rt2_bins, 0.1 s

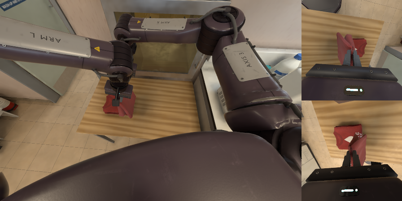R 558 30 290, 3 26 -97, -31 -91 -25, 7. L 432 71 293, 13 23 -96, 31 91 26, 7. Base. Camera 126 -14 740, 49 -14 -86, -26 -97 0

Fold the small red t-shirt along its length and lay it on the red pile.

0 127 126 129 128 128 128 241 126 126 129 128 128 128 244 128 128 128
